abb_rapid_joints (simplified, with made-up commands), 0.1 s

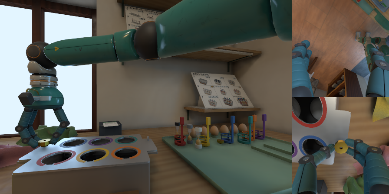R joints 111 42 -88 65 -78 84 165, 604 -113 109, 0 -1 -100, 48 87 -1, 22, tips 0 -20 145, 12 18 146, -12 19 147. L joints 124 136 -86 127 -68 105 -71, 246 470 242, 0 0 -100, 0 -100 0, 126, tips 0 75 145, 12 -74 147, -12 -74 147. Torso joints 438. Base. Head -46 0. Camera 167 -65 229, 70 -72 0, -72 -70 0
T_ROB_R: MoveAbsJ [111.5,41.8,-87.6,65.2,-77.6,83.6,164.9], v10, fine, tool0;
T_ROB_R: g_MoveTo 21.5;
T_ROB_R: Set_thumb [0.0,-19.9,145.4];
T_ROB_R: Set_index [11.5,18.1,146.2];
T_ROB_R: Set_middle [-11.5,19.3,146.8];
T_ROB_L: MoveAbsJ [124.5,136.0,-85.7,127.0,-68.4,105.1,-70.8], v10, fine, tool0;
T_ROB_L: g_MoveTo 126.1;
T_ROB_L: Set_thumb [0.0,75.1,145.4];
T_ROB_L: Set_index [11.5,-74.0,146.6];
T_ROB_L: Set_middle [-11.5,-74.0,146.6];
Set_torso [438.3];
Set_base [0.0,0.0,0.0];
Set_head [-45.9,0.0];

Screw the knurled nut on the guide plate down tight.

T_ROB_R: MoveAbsJ [111.4,41.8,-87.4,65.2,-77.7,83.7,162.0], v10, fine, tool0;
T_ROB_R: g_MoveTo 24.2;
T_ROB_R: Set_thumb [0.0,-21.9,145.4];
T_ROB_R: Set_index [11.5,20.1,146.2];
T_ROB_R: Set_middle [-11.5,21.3,146.8];
Set_base [-0.3,0.0,0.0];
